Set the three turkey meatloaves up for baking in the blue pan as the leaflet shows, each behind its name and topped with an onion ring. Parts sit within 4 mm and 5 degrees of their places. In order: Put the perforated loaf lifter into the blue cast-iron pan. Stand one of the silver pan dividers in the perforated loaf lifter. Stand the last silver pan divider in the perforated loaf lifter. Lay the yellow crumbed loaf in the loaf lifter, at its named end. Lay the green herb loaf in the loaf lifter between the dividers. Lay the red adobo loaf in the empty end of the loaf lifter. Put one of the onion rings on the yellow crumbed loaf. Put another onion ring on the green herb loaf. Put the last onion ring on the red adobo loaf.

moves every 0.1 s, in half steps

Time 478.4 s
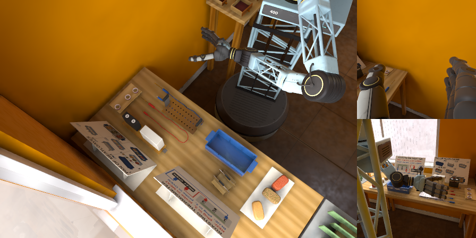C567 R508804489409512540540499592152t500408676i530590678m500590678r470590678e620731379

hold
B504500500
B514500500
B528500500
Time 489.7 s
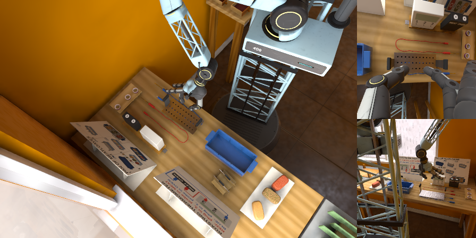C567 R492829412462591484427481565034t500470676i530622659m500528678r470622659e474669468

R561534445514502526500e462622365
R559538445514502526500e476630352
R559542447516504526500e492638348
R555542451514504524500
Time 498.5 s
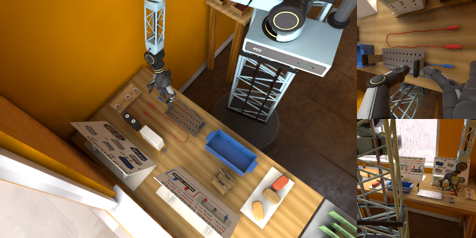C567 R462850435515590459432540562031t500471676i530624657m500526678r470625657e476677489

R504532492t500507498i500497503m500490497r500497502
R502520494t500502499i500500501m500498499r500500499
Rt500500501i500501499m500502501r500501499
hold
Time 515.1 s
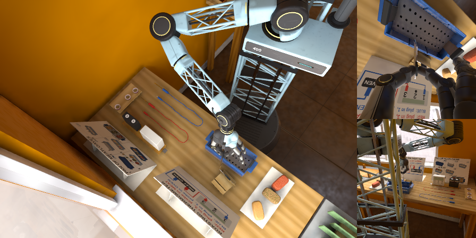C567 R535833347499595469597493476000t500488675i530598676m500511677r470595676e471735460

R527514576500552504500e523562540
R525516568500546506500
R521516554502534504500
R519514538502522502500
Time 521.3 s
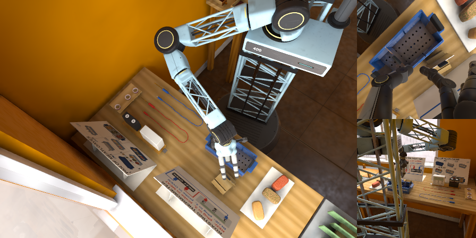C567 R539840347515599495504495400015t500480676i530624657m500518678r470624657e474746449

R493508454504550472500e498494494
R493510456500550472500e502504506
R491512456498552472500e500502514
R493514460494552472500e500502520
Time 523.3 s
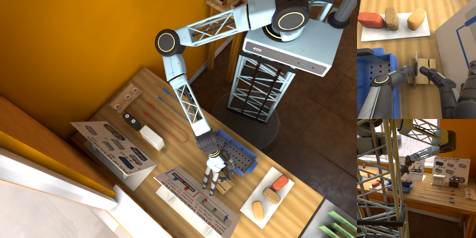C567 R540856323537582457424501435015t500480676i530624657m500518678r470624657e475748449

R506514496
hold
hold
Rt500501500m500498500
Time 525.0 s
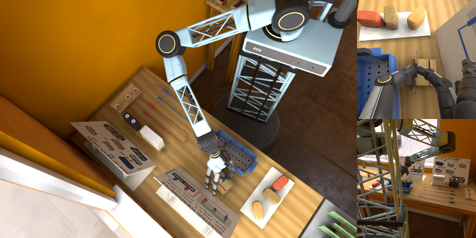C567 R540857323537582456424500435000t500487675i530612667m500509677r470613666e475749449

Ri500492505r500492505
R502496500i500492505r500492505
R502480500i500492505r500492505
R500462500500498500500i500493503r500492504
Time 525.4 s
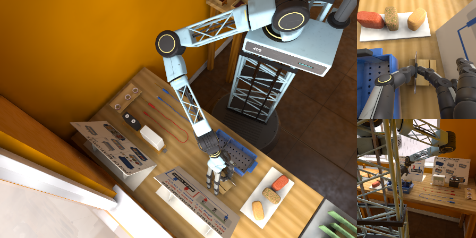C567 R540855322537582456424500435000t500487675i530603673m500509677r470603672e475748449

R500446502500484500500i500496502r500492504e484452492
R502440504500468502500i500497501r500494503e482440480
R504446506502458502500i500496501e486448474
R506456510502452502500e494470474
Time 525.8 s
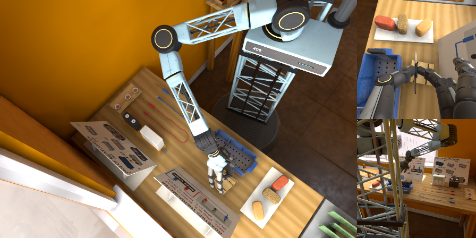C567 R541844324544583464438499422000t500487675i530596675m500509677r470595676e472737445

R510464518500446502500e498484476
R514466524500442502500e498484472
R518472528502442502500e500488468
R520476532502442502500e501490464
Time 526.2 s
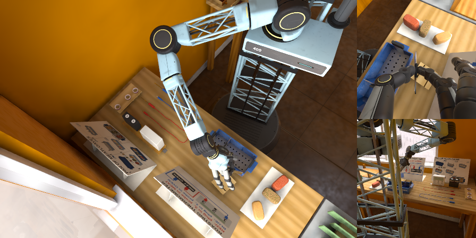C567 R544836329553584484475498403000t500487675i530594676m500509677r470595676e471734440

R521482536500440504500e501488462
R523486538500440504500e501484458
R525492538500442502500e503484454
R525496538500442502500e505488452
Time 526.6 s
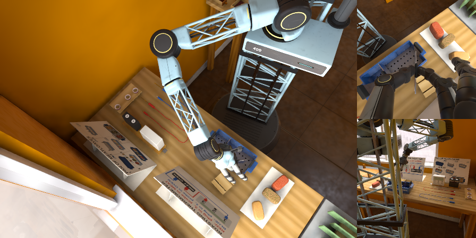C567 R548833338553585506518496402000t500487675i530594676m500509677r470595676e472730432

R525500540500440502500e507490450
R525504542500440502500e509490448
R525510538500444502500e511492446
R522514534498448502500e511496452
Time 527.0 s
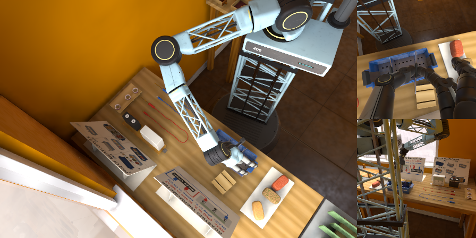C567 R553834347544586526557496418000t500487675i530594676m500509677r470595676e473729422

R516516526498458502500e511502460
R512516518500470502500
R506512510500484502500
R502504502500494500500
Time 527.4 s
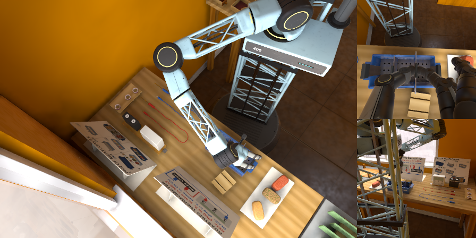C567 R556837351536587535575495434000t500487675i530594676m500509677r470595676e475729416

hold
hold
hold
R500502500
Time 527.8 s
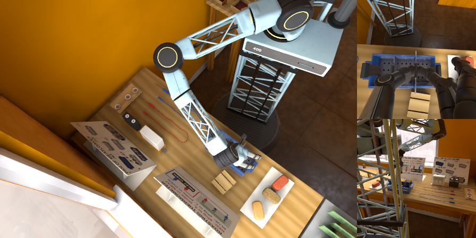C567 R556837351536586535575495434000t500487675i530594676m500509677r470595676e475729415

R500506502498500500500
R502510502
R502510502
R500510500
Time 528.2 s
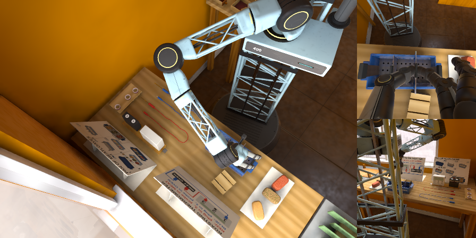C567 R556840351536587534575495434000t500487675i530594676m500509677r470595676e475730415

R500510502
R500510502
R502510502500500498500
R500510500e502516504
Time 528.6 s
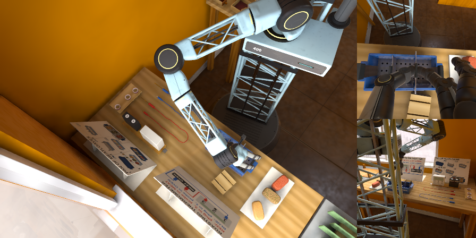C567 R556842352537586535575494434000t500487675i530594676m500509677r470595676e476731415

R498510500502500498500
R498510498
R500510498
R500508498502500500500
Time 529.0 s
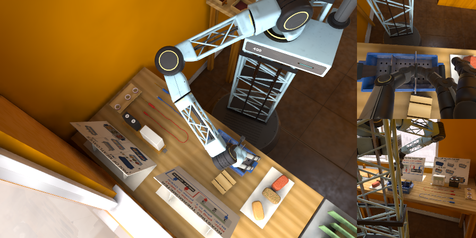C567 R556844351538586535575494434000t500487675i530594676m500509677r470595676e476733415

hold
hold
R498514498504502496500
R494526496506502492500
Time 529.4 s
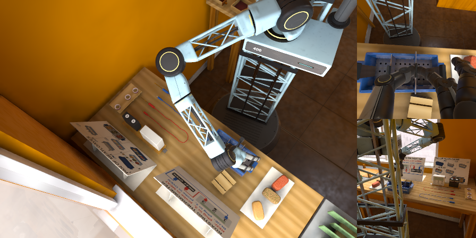C567 R556846351540584537575494434000t500487675i530594676m500509677r470597675e477735415

R494530496504502490500e510536502
R496528498500500492500e506532510
R498524500496500494500e502518510
R500522502494500494500e500506506
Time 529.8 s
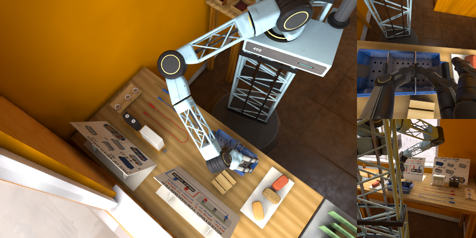C567 R555852350545582536574489434000t500487675i530594676m500509677r470596676e478741416

R498520500494500492500e498498506
R498518502494500492500t500515493m500476488e498498504
R500512502t500505498m500491497r500499500
R500504500t500499500m500499500r500501500
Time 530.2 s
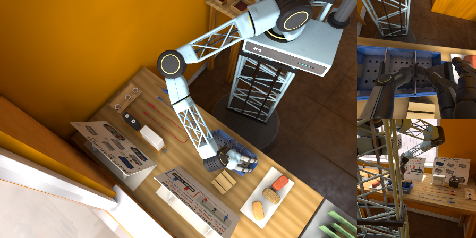C567 R555855350549581534573483434001t500486675i530595676m500510678r470596675e478741417

Rm500500499r500500501
Rt500499500m500500499r500499500
Rm500500499r500499500
Rt500497500i500504498m500503500r500502498
Rr500504498
Rt500497500i500504498
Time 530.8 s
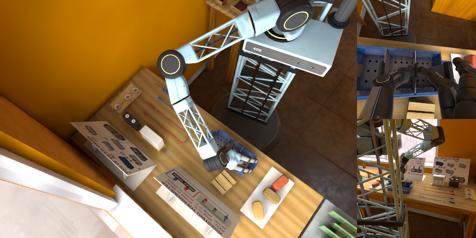C567 R555855350549581534573483434007t500483675i530597674m500514678r470598674e478741417

Rt500499500i500512494m500502500r500512493
Ri500514492m500502500r500518489
Ri500518488r500519488
Rt500500501i500516489r500513491
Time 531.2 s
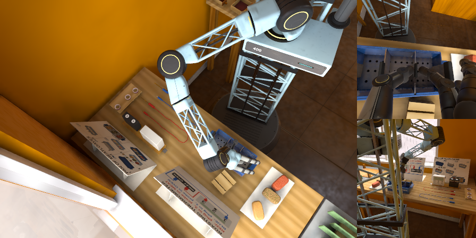C567 R555855350549581534573483434011t500482675i530612666m500516678r470616664e478741417

Ri500512492r500508494
Ri500506495r500504496
R500496500i500502498
R500480500i500502498r500504497
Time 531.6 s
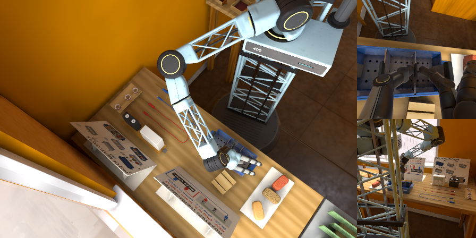C567 R555855350549581534573483434011t500482676i530621660m500516678r470621661e478741417

R500464500i500503497
R502454498500502500500i500505496r500504496e490474508
R502452494500504500500t500499500m500502500r500501499e492478508
R506460480502508500500t500495500i500503497m500505500
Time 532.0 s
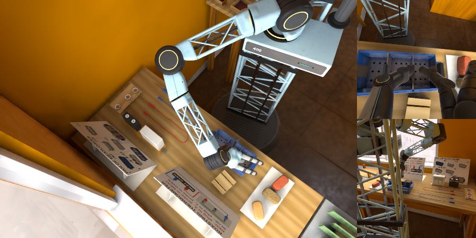C567 R555846350549581533572483433011t500481676i530624658m500516678r470625657e476735418

R512470466504512500500t500492500m500508500
R515480456504514500500t500489500m500510500
R515486452504514502500t500488500m500511500e510502472
R513490452502514502500t500488500m500512500
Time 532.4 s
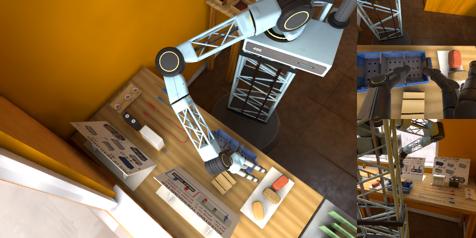C567 R557841342551581530567486427029t500473676i530624657m500525678r470624657e477733413

R515492450502514500500t500488500m500512500
R515496450502514500500t500488500m500512500
R515498450502514502500t500488500m500511500e514510470
R515500450502514502500t500488500m500511500
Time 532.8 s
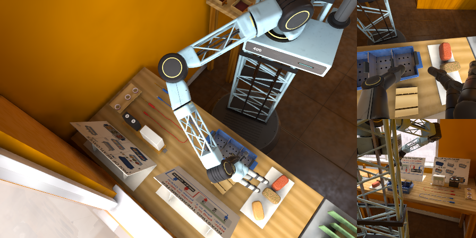C567 R561840331553580527559488420057t500459676i530625657m500539678r470624657e480734406

R517500452502514500500t500487500m500512500
R515502452502514500500t500487500m500512500
R515504452502514500500t500487500m500512500
R515506450502514500500t500488499m500511500e518512472
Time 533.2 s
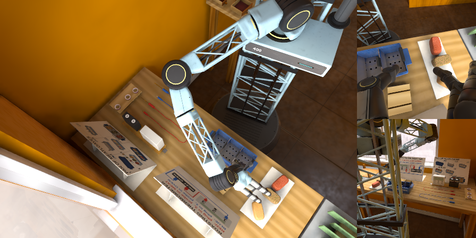C567 R565840319555580523549491413089t500443677i530625657m500555678r470624657e483736399

R515506450502514502500e520514470
R513508452502514502500
R515508452502514500500t500498500
R515510452502514500500
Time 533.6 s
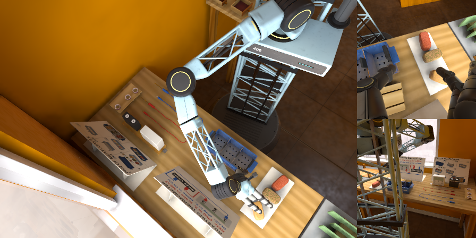C567 R568842308557580519540493409103t500436676i530625657m500562678r470624657e488739392

R515512452502514500500
R515514452502514500500e522516474
R515514452502514500500e524518474
R513516454502514502500e524516474
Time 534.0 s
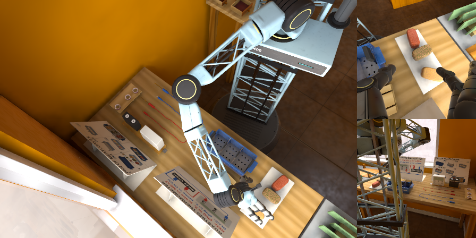C567 R571844299559579516531496405104t500435676i530625657m500562678r470624657e493742385

R513520456502514502500
R513522456502514500500
R513524456502516500500
R513530460502516500500e526508472
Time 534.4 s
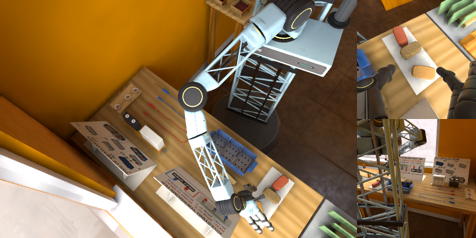C567 R574849287560579511520499402104t500435676i530625657m500562678r470624657e499745379

R512534466502514500500e526500470
R508534472500512500500
R506532482500508500500
R502520492
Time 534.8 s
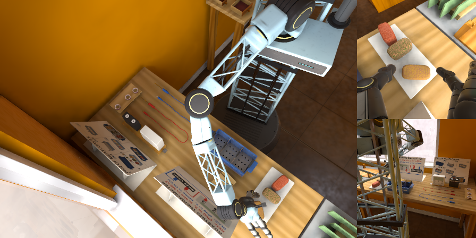C567 R576857281561579507512500401104t500435676i530625657m500562678r470624657e505748373

hold
hold
hold
R500514502t500502500m500499500e502494496
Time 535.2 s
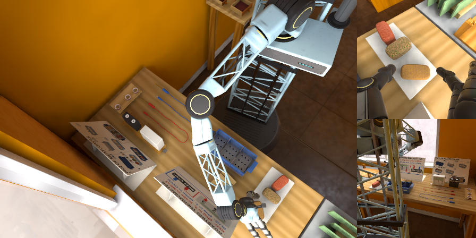C567 R576858281561579507511500401104t500435676i530625657m500562678r470624657e505748373

R500526502t500503500e508492488
R500530502m500498500e510502492
R498526502t500505500i500497503m500493500r500497503
R498518502t500501500i500501500m500498500r500501500
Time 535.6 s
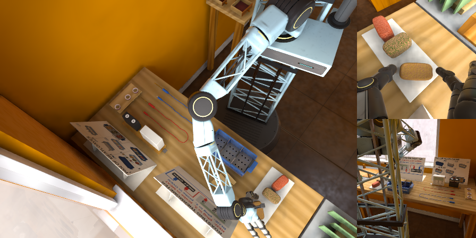C567 R576864281561579507511500401098t500438676i530624657m500560678r470624657e507749371

Rt500502500i500499501m500496500r500499500
R500500500t500499500i500501499m500502500r500501499
Rm500499500
Rt500503500m500495500
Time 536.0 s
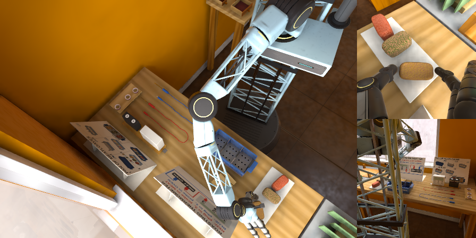C567 R576864281561579507511500401096t500439676i530623659m500558678r470621660e508749371

Rt500507500m500491500
Rt500510500m500489500
Rt500510500m500489500
Rt500508500m500501500
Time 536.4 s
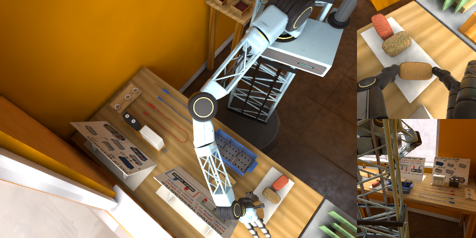C567 R576864281561579507511500401080t500446676i530623659m500549678r470623659e507749371

Rt500501500m500497500
Rt500502500i500499500m500492499r500499500
Rt500504499i500495504m500485498r500495504
Rt500506499i500492507r500492506
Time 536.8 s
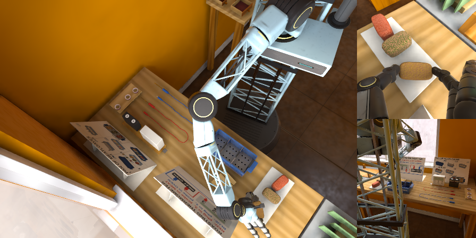C567 R576864281561579507511500401078t500446676i530618663m500547678r470618663e507749371

Rt500509499i500493505m500487498r500493505
Rt500510500i500495504r500496503
Ri500495503m500487499r500499501
Ri500494504
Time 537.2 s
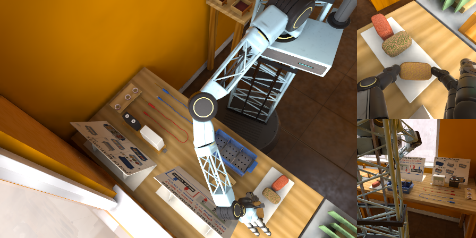C567 R576864281561579507511500401074t500448676i530610668m500545678r470608670e508749371

hold
R500496500i500495503
R500482500
R498464500
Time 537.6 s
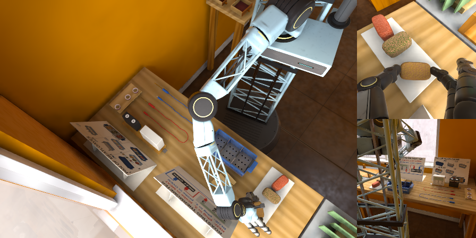C567 R576863281561579507511500401071t500449676i530604672m500544678r470609670e507748371

R490446500498504500500t500510499i500497501m500487498r500499500
R482436504500510500500
R468432524500516500500i500497502r500499500e443450545
R457434547500520498500i500495502r500495503e427448571
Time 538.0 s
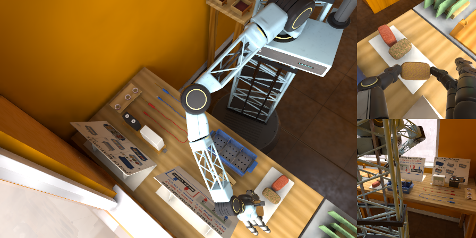C567 R572850283561579502504499400068t500451676i530601674m500543678r470607670e498738376

R445440573500522498500i500496502r500493504e419446593
R437448591500524498500e419444607
R435462601500526498500i500497501e426446617
R437472605502526498500i500498501r500497501e436452621
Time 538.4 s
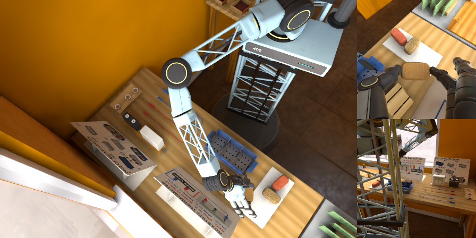C567 R561840298560579492488499401067t500452676i530597675m500542678r470601674e481725399

R440478609502526498500e446456623
R442484611502524498500i500499500r500497501e454456627
R444490613500524498500t500509499m500487498r500496501e464458625
R446494613500524498500e472458624
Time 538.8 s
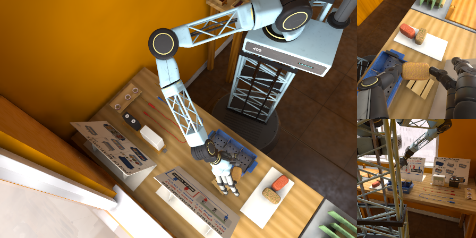C567 R547836325557579478466499406065t500452676i530594676m500541678r470596675e470714426

R448496613502524500500e480460622
R452500615502526500500e488464622
R456504617502526498500e494466620
R460508617502524498500e502470614
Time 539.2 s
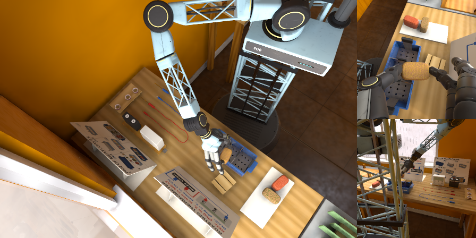C567 R536836349552579468448499414064t500453676i530594676m500541678r470594676e467705452

R469510606500522500500
R479510592500518500500e509478584
R491512568502512500500
R499510544502508500500
